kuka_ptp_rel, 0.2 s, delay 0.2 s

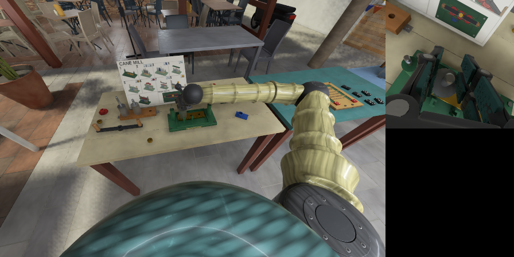R joints 82 53 93 130 43 76 74, 715 -133 137, 69 9 -72, 14 -99 1, 30. Torso joints 596. Base. Head -17 51. Camera 123 -23 639, 60 -18 -78, -29 -96 0

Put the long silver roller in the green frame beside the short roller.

PTP_REL {A1 2.10, A2 0.51, A3 0.84, A4 1.52, A5 2.68, A6 1.31, A7 -0.16}
